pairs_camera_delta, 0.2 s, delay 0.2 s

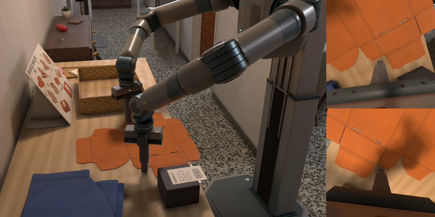R -159 48 1615, 0 89 45, -83 25 -50, 0. L -66 216 1282, 0 89 45, 99 5 -10, 0. Base. Camera 788, 0 -89 -45

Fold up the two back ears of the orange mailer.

R: position x=+0 y=+3 z=+2 rotation rx=-0.1 ry=+0.0 rz=+0.1 grip=+1 | L: position x=+0 y=+4 z=+2 rotation rx=-0.1 ry=+0.0 rz=+0.1 | base forward=+0 left=+0 turn_left=+0.0
